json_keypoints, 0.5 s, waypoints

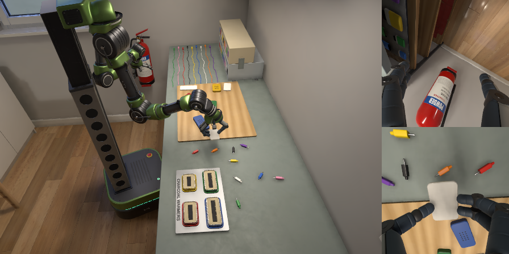R 435 -504 933, 1 0 -100, -95 31 -1, 37, tips 0 -27 129, 12 27 131, -12 27 131. L 281 427 865, 33 34 -88, -94 6 -33, 126, tips 0 75 145, 12 -74 147, -12 -74 147. Base. Camera 21 -1331 1813, 25 70 -67, 92 -38 -6
{"right": {"points": [434.3, -504.0, 1053.4, 462.3, -513.1, 933.7, 408.3, -495.7, 933.1], "thumb": [0.0, -27.0, 129.3], "index": [11.5, 26.8, 131.0], "middle": [-11.5, 26.7, 131.0]}, "left": {"points": [241.5, 385.8, 970.5, 212.8, 431.6, 840.8, 350.2, 422.6, 889.5], "thumb": [0.0, 75.2, 145.4], "index": [11.5, -74.1, 146.5], "middle": [-11.5, -74.1, 146.5]}, "base": [0.0, 0.0, 0.000]}

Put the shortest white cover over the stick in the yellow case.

{"right": {"points": [312.1, -607.7, 1053.2, 332.9, -615.0, 933.4, 293.2, -600.9, 933.0], "thumb": [0.0, -12.0, 121.3], "index": [11.5, 14.8, 126.0], "middle": [-11.5, 14.7, 126.0]}, "left": {"points": [241.8, 385.9, 970.3, 213.1, 431.8, 840.7, 350.5, 422.7, 889.4]}}
